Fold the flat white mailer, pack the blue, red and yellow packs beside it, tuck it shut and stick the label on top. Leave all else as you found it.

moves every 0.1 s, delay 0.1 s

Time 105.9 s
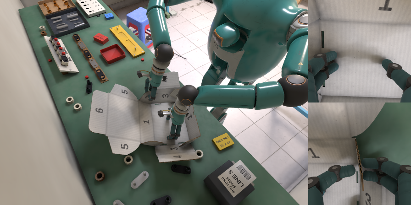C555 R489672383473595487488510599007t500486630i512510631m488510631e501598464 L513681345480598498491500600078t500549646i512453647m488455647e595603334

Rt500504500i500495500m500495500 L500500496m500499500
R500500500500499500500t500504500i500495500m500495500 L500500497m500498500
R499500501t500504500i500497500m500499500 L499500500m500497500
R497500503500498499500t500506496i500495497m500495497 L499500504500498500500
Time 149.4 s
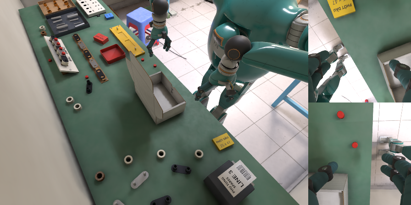C555 R502658447500600500583500555077t500452645i512547647m488546647e495592522 L554644359496600498400496494106t500562645i512439647m488439647e622581326

hold
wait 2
B500498500
B500496500
B500493500
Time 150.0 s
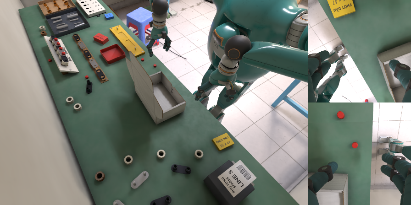C555 R501658448500600500583500555077t500452645i512547647m488546647e494592523 L554644359496600498400496494106t500562645i512439647m488439647e622581327

B500491500
B500489500
B500487500
B500485500
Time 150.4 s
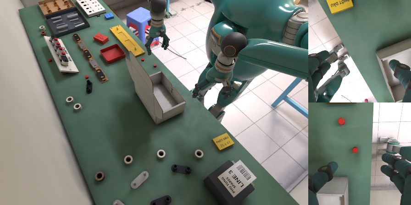C555 R499658451500600500583500555077t500452645i512547647m488546647e492592527 L551644363496600498400496494106t500562645i512439647m488439647e619581331

B500483500
B500480500
B500478500
B501477500
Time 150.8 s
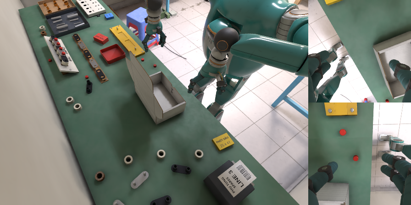C555 R494658459500600500583500555077t500452645i512547647m488546647e487592533 L547644370496600498400496494106t500562645i512439647m488439647e615581338

B501475500
B500474500
B500472500
B500470500
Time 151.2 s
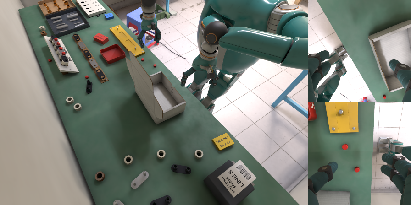C555 R488658468500600500583500555077t500452645i512547647m488546647e480592543 L540644380496600498400496494106t500562645i512439647m488439647e608581347

B500469500
L499500500 B500468500
B500466500
B500464500
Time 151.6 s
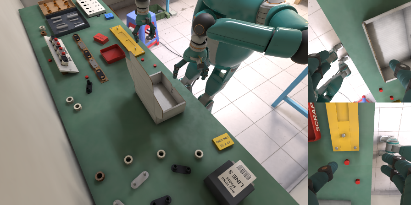C555 R480658480500600500583500555077t500452645i512547647m488546647e473592555 L532644391496600498400496494106t500562645i512439647m488439647e600581359

B501464500
B501463500
B500462500
B500462500
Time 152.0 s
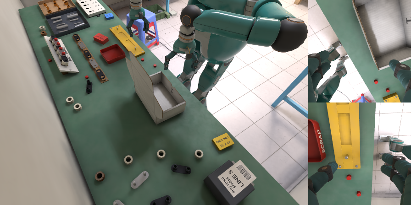C555 R470658493500600500583500555077t500452645i512547647m488546647e463592568 L523644405496600498400496494106t500562645i512439647m488439647e591581373

B500461499
B500460499
B500460500
B501460500
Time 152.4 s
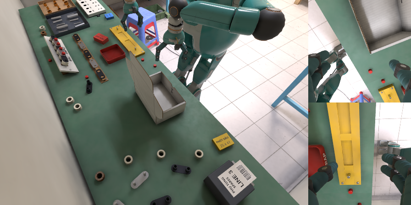C555 R461658508500600500583500555077t500452645i512547647m488546647e454592583 L513644420496600498400496494106t500562645i512439647m488439647e581581387

B501460500
B500460500
B500460500
B500461500
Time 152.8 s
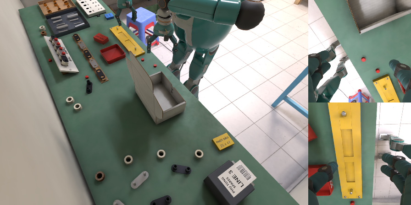C555 R451658523500600500583500555077t500452645i512547647m488546647e444592598 L503644434496600498400496494106t500562645i512439647m488439647e571581402

B500461500
B501461500
B501461500
B500463500
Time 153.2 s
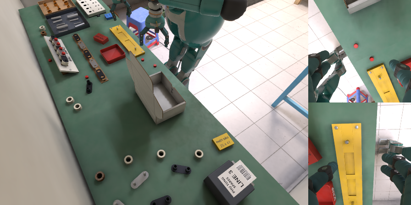C555 R441658537500600500583500555077t500452645i512547647m488546647e434592612 L493644448496600498400496494106t500562645i512439647m488439647e562581416

B500464500
B500465500
B500466500
B500467500
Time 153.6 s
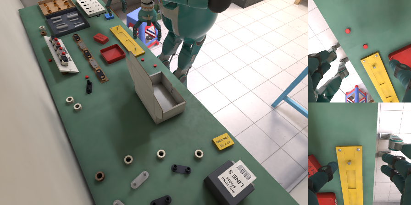C555 R433658550500600500583500555077t500452645i512547647m488546647e426592625 L485644461496600497400496494106t500562645i512439647m488439647e553581429

R500500499 B501468500
B501469500
B500471499
R500500500 B500473499
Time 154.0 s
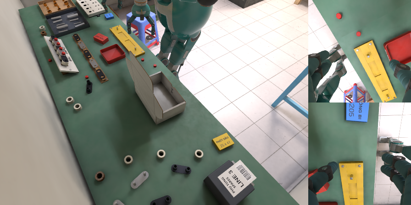C555 R425659561500600500583500555077t500452645i512547647m488546647e418592636 L477644472496600498400496494106t500562645i512439647m488439647e545581440

B500475500
B500476500
B500478500
B500480500
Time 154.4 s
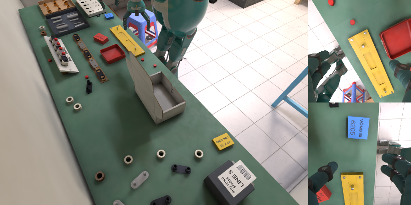C555 R419658570500600500583500555077t500452645i512547647m488546647e412592645 L471644481496600498400496494106t500562645i512439647m488439647e540581449

B500483500
B500485500
B500486500
B500488500
